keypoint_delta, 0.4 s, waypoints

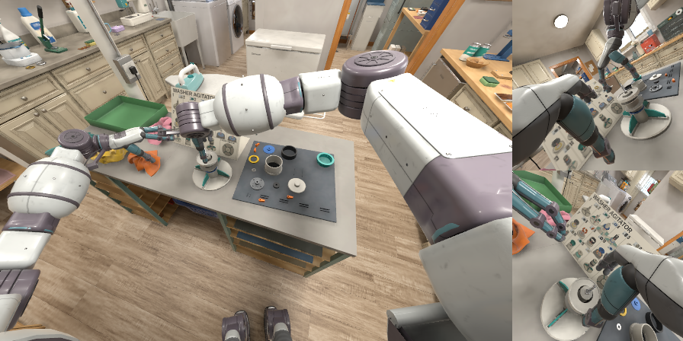R -213 517 519, -1 100 0, -10 0 99, 104, tips 22 -4 153, 34 120 154, 9 120 154. L -413 528 528, 52 80 28, -70 60 -39, 119, tips 21 14 152, 30 -130 154, 6 -130 154. Base. Head -6 52. Camera 702, 0 79 61, 100 0 0

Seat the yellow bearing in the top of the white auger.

R548499523494500510511501487t500508500i500494501m500495500 L500501500501499500501499500t500500500i500500500m500500500 B500500500
